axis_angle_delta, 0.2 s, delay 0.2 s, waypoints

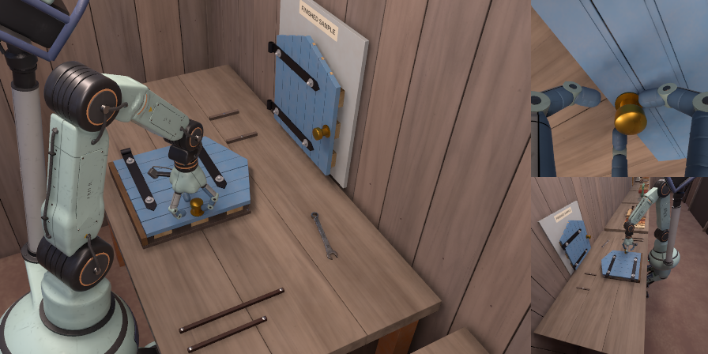R 271 152 69, 0 0 -100, 88 47 0, 48, tips 0 -31 133, 26 16 132, -30 18 134. Base. Camera -28 -859 1070, 35 68 -65, 90 -45 2

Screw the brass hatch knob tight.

position: 1.8 0.3 -0.1; rotation: -0.30 0.89 -0.33 0.5; gripper: 4.5; thumb: 0.0 0.0 -0.1; index: 0.0 0.0 0.0; middle: 0.4 -0.6 -0.2
base: 0.0 0.0 0.0
